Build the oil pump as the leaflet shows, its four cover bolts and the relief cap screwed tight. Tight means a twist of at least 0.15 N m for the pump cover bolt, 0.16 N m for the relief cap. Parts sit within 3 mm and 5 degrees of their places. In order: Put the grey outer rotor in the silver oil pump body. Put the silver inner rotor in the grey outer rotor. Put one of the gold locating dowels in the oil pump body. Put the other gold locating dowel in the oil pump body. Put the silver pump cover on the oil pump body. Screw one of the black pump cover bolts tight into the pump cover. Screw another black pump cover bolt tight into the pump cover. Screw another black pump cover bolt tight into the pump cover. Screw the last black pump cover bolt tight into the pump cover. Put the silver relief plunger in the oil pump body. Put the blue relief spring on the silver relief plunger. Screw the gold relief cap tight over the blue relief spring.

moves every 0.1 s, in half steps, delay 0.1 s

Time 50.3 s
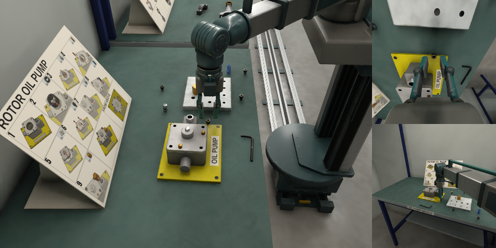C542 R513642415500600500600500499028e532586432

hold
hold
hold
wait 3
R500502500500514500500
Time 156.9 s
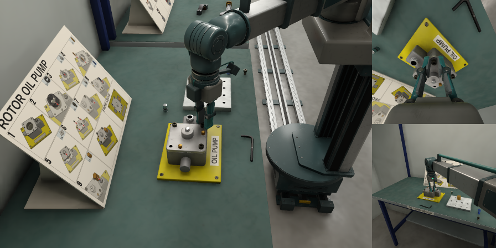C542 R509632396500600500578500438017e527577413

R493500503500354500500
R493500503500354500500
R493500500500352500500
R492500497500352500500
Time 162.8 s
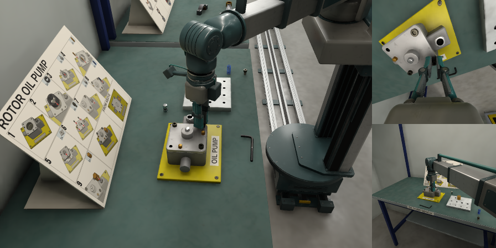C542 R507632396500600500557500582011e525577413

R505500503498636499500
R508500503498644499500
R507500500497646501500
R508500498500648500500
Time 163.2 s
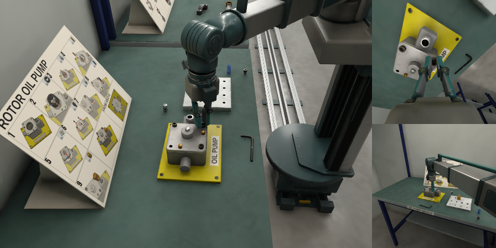C542 R508632396500600500598500521011e526577414

R507500497500648500500
R507500497500648500500
R506500494498646499500
R503500495498622499500
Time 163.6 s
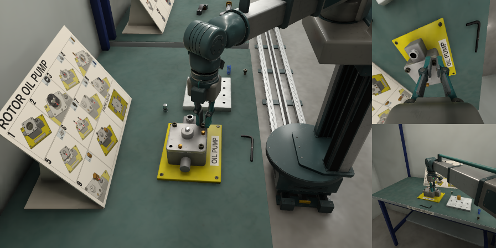C542 R509632396499600500581501441011e527577413

R502500497498578499500
R501500498500536500510
R498500499500510500506
hold
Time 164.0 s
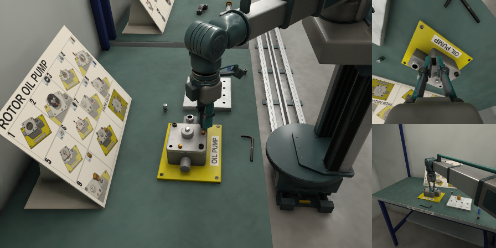C542 R510632396500600500548500412011e528577413

R500500500
hold
hold
R499500502500474500500
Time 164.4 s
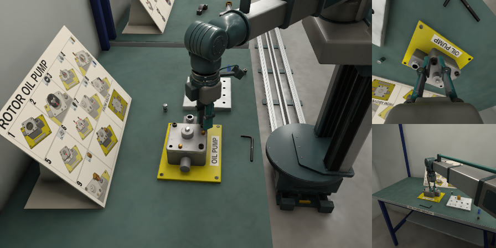C542 R510632396500600500548500412017e528577413

R498500503500430500500
R495500504500388500500
R495500504500364500500
R493500503500356500500
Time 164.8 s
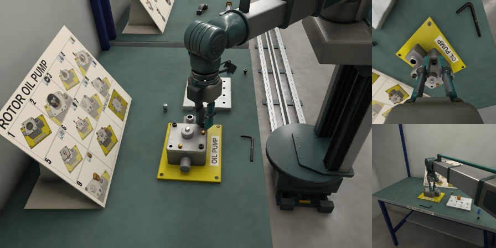C542 R509632396500600500584500446017e527577414

R492500502500354500500
R493500500500354500500
R494500498500352500500
R495500497502352501500
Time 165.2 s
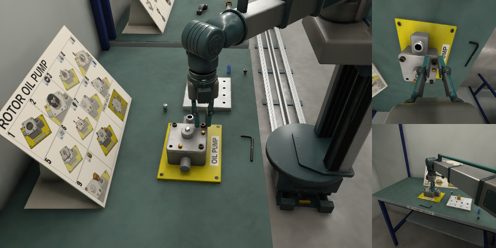C542 R508632396500600500597500526017e526577414

R493500496502352501500
R495500497500378500500
R497500498500422500500
R498500499500466500483
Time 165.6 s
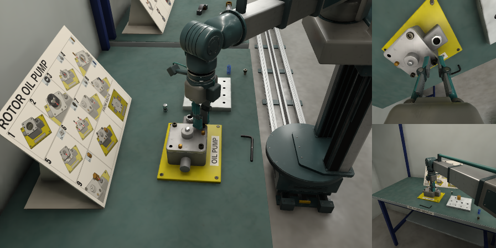C542 R507632396500600500556500583017e525577413

hold
hold
hold
hold
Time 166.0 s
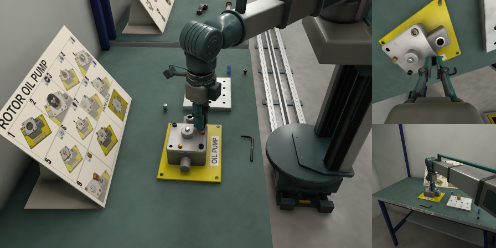C542 R507632396500600500552500585011e525577413

hold
R502500501500524500500
R503500502500570500500
R505500503499612502500
R507500504499636502500
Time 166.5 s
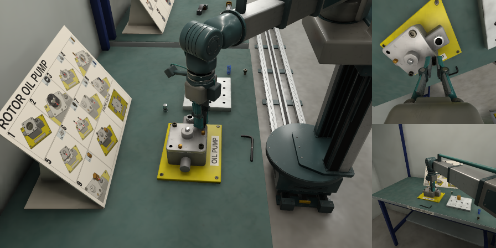C542 R507632396500600500569500573011e525577413

R508500503497644501500
R507500500498646499500
R507500500498646499500
R507500497498646499500
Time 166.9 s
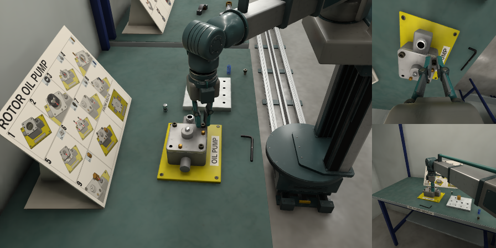C542 R509632396499600500600501500011e527577414

R507500497498648499500
R506500494498648499500
R503500495498622499500
R502500497498578499500
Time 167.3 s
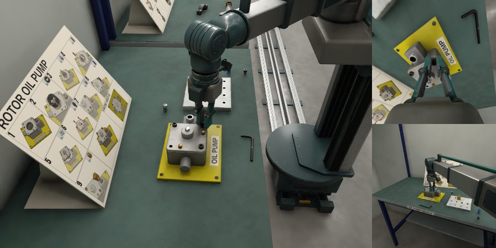C542 R510632396499600500567501426011e528577413

R501500498498536499510
R500500500500510500506
R500500500500502500500
hold
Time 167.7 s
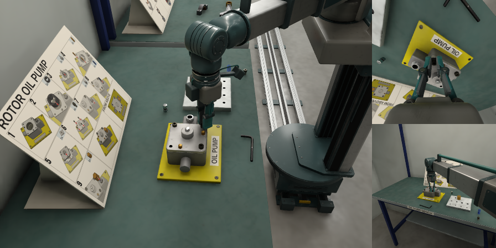C542 R510632396500600500548500412013e528577413

hold
hold
R499500502500474500500
R496500502500430500500
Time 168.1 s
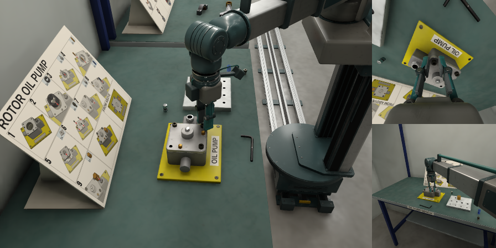C542 R510632396500600500548500412019e528577413

R495500504500388500500
R493500503500364500500
R493500503500356500500
R493500503502354501500
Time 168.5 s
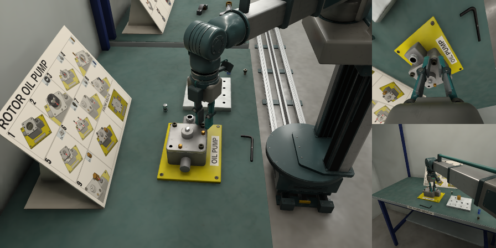C542 R509632396500600500589500455017e527577414

R493500500502352501500
R494500498502352501500
R493500496500352500500
R493500496500354500500
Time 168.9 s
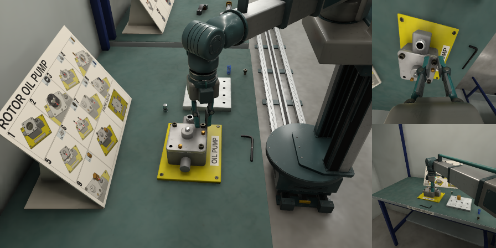C542 R508632396499600500593501536017e526577414

R495500497500378500500
R497500498500422500500
R500500500500464500483
R500500500
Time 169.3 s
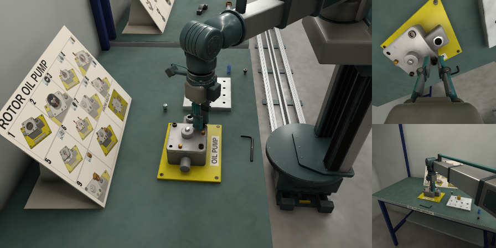C542 R507632396500600500554500584017e525577413

hold
hold
hold
hold
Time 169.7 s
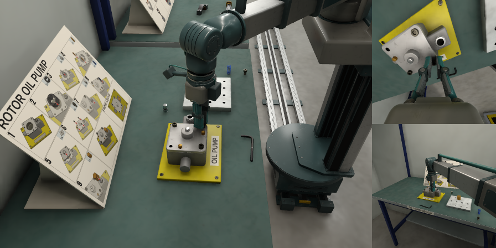C542 R507632396500600500552500586011e525577413

R502500501500526500500
R503500502500570500500
R505500503500612500500
R505500503500636500500
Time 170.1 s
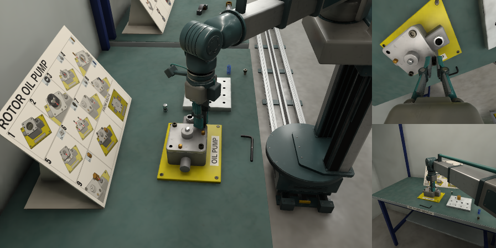C542 R507632396500600500568500573011e526577414

R506500502500644500500
R507500500500646500500
R507500500498648499500
R507500497498648499500
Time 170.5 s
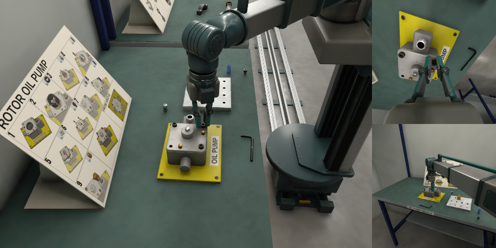C542 R509632396499600500600501501011e527577414

R507500497498648499500
R506500494498646499500
R503500495500622500500
R502500497500578500500
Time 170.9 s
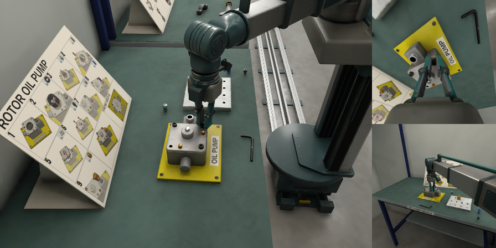C542 R510633396500600500568500426011e528578413

hold
hold
hold
hold
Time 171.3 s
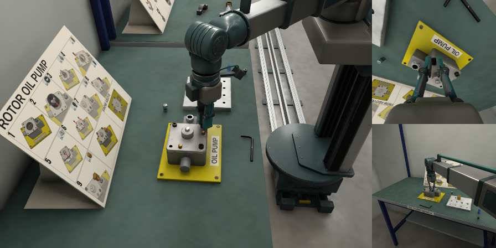C542 R510633396500600500548501412011e528578413

R500500500500500500510
R500500500500500500506
hold
hold
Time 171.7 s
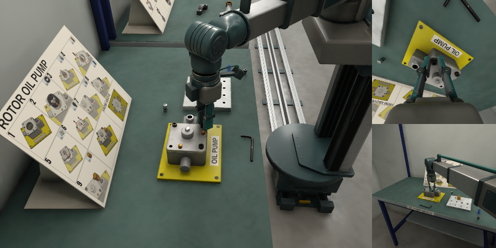C542 R510633396500600500548500412020e528578413

R500500500500492500500
R499500502500454500500
R496500502500408500500
R495500504500374500500
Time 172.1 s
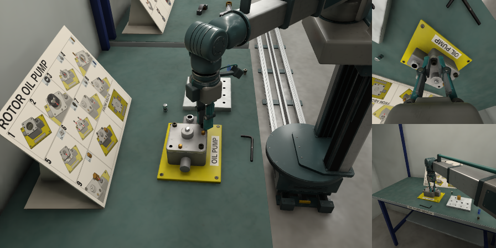C542 R510633396500600500565500424017e528578413

R492500505500358500500
R493500503500354500500
R492500502500352500500
R493500500500352500500
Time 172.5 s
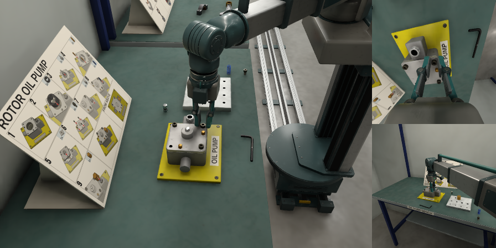C542 R509633396500600500600500495017e526577414

R492500497500354500500
R493500496502354501500
R496500495502360501500
R498500496502398501500
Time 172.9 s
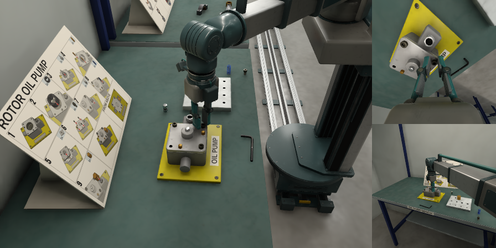C542 R507633396500600500571500570017e525577413

R498500499500444500483
hold
hold
hold
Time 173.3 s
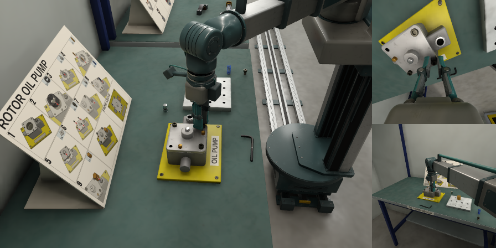C542 R507633396500600500552500585011e525577413

hold
hold
R500500500500508500500
R502500501500546500500
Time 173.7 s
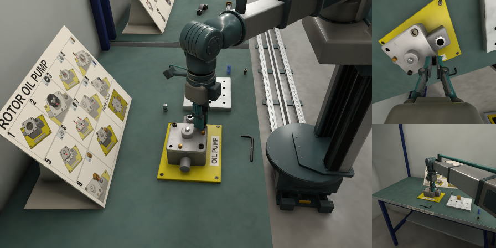C542 R507633396500600500553500585011e525577413

R503500502500592500500
R505500503500628500500
R508500503500642500500
R506500502498646499500
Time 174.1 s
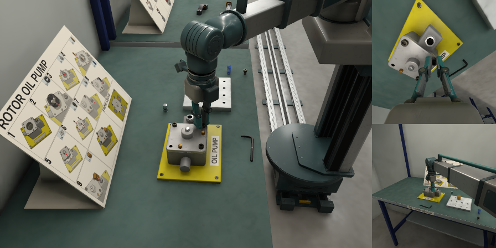C542 R508633396499600500591500541011e526578414

R507500500498646499500
R508500498498646499500
R507500497500646500500
R506500494500648500500
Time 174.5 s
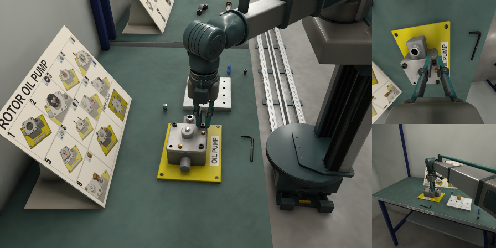C542 R509633396500600500592500460011e527578414

R506500494500640500500
R503500495500602500500
R501500498497556501510
R500500500497520501506
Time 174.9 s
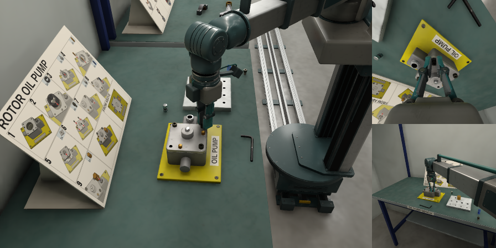C542 R510633396500600500550501413011e528578413

R500500500
R500500500500500500500
R500500500500492500500
R499500502502460501500
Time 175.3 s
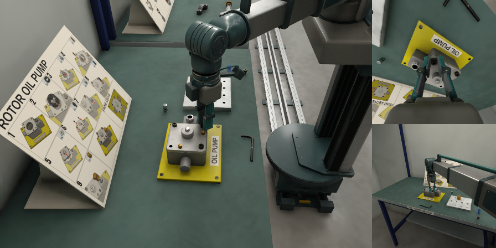C542 R510633395499600500548500412017e528578413

R498500503500424500500
R495500504500394500500
R495500504500382500500
R493500503502378501500
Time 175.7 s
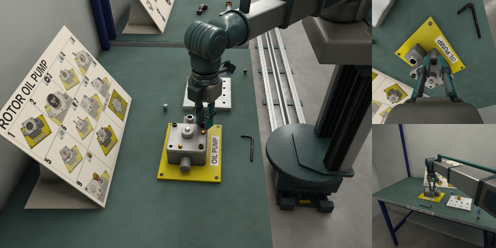C542 R509633396500600499584500446017e527578414

R494500501502384501500
R496500500502416501500
R497500501500454500483
hold
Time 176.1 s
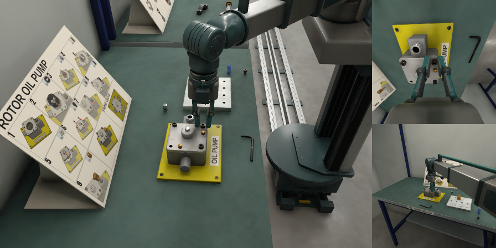C542 R509633396499600500600501496017e527578414

hold
hold
hold
hold
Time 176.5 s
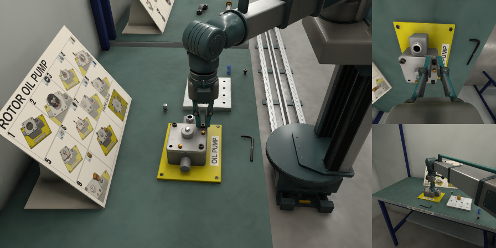C542 R509633396499600500600501498011e527578414

hold
hold
R503500499500536500500
R503500499500570500500
R504500498500598500500
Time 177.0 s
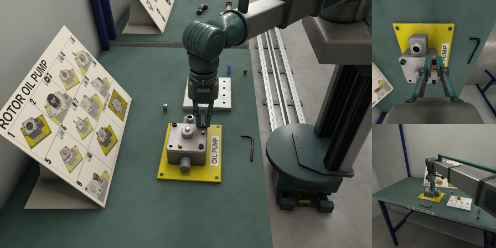C542 R509633396499600500599501483011e527578414

R504500498500602500500
R504500498500576500500
hold
hold
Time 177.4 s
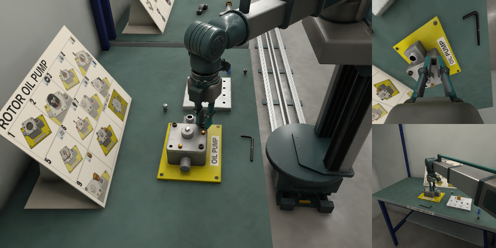C542 R509633396499600500581501441012e527578414

hold
hold
R500500500500502500510
R500500500500502500506
hold
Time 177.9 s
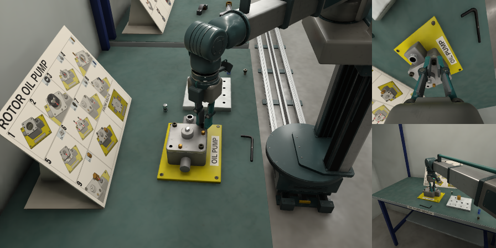C542 R509633396499600500580501439013e528578414

hold
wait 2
R500490500
R500478500
R500470500
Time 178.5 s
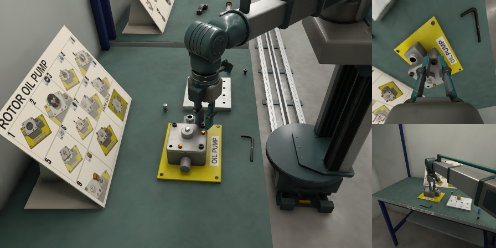C542 R509632396499600500579501439018e528577414

R500468500
R500478500
hold
hold
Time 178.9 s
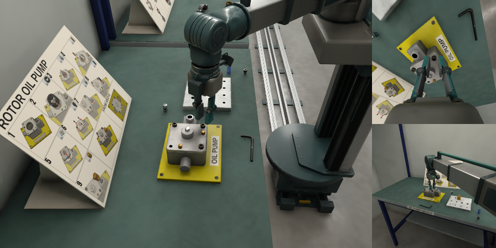C542 R509627396499600500579501439018e527573413

hold
B500499500
B500491500
B500476500
B500459500
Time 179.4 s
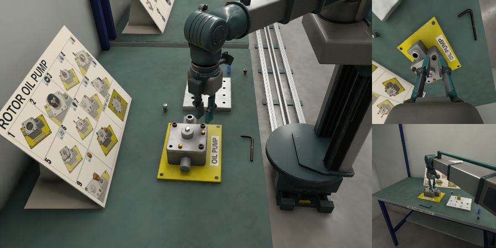C542 R510628397499600500579501439018e528573417

B500448500
B500444501
R500500500 B500447501
B500457500
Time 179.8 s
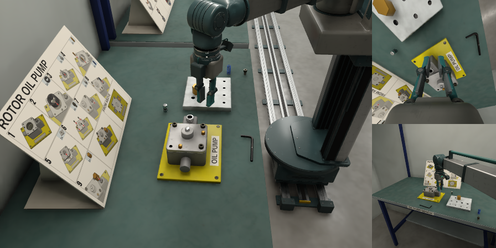C542 R512627418499600500579501439018e530573439

B500473500
B500490500
hold
hold
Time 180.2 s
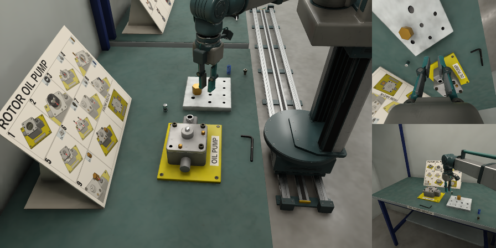C542 R513627429499600500579501439018e531573446

hold
hold
hold
R506502509500500500510
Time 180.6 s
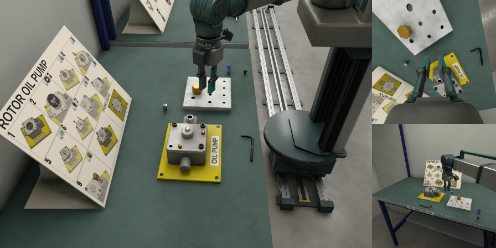C542 R513627428499600500579501439018e531573445

R517504522498500499500
R534510547
R549516569
R562520589
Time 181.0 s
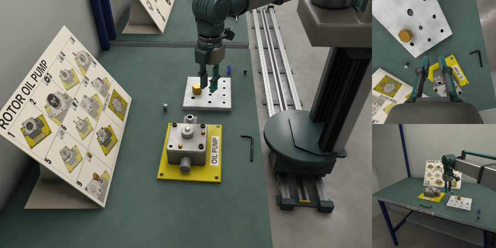C542 R516628432499600499579500439028e535574452

R570522599
R574524603
R575524606
R575524606
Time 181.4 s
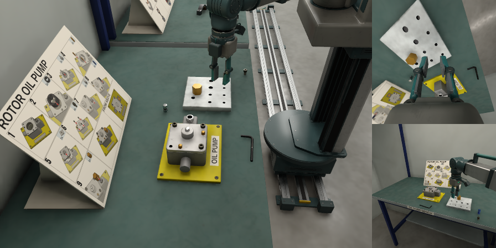C542 R527632448499600499579500439028e547578468

R573524605
R573524605503500499500
R573524602
R570526599
